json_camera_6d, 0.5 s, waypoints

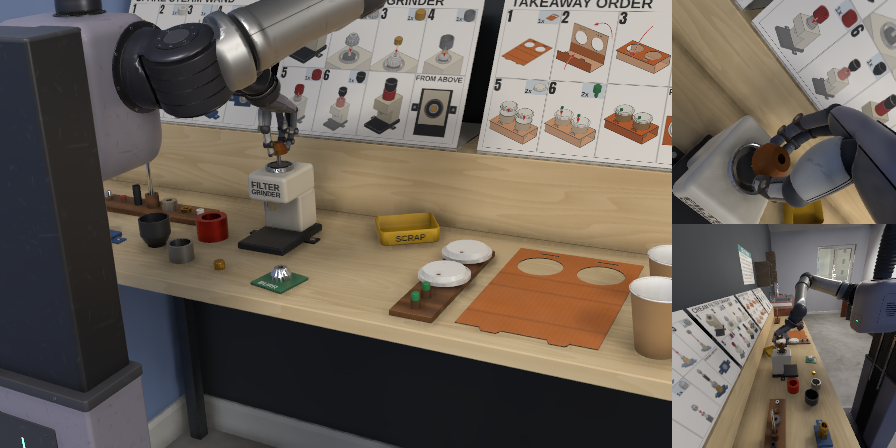R -105 -141 1614, 5 93 35, 50 -33 80, 30, tips 13 16 104, 20 58 105, 5 58 105, -8 34 52. Base. Camera 603, -5 -94 -35
{"arm": {"position": [-0.105, -0.141, 1.614], "rotation": [-0.865, -0.135, 0.483, 0.499, -0.328, 0.802], "gripper": 0.030, "thumb": [0.013, 0.016, 0.104], "index": [0.020, 0.058, 0.105], "middle": [0.005, 0.058, 0.105], "ring": [-0.008, 0.034, 0.052]}, "base": [0.000, 0.000, 0.000]}

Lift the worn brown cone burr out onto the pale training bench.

{"arm": {"position": [-0.049, -0.114, 1.570], "rotation": [-0.865, -0.134, 0.484, 0.499, -0.327, 0.802], "gripper": 0.014, "thumb": [0.014, 0.033, 0.100], "index": [0.019, 0.051, 0.103], "middle": [0.005, 0.050, 0.103], "ring": [-0.008, 0.035, 0.048]}, "base": [0.000, 0.000, 0.000]}
